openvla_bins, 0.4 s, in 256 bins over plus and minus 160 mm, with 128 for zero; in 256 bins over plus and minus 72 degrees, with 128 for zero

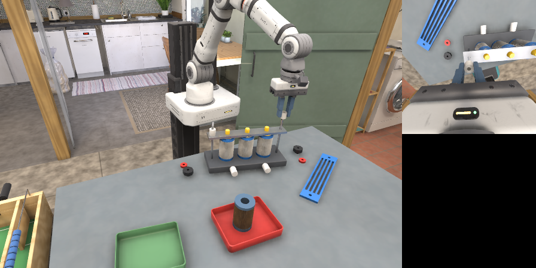R 288 -73 882, -1 86 51, -99 7 -14, 21. Camera 583, 0 -86 -51

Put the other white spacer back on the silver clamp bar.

130 134 130 128 128 128 0
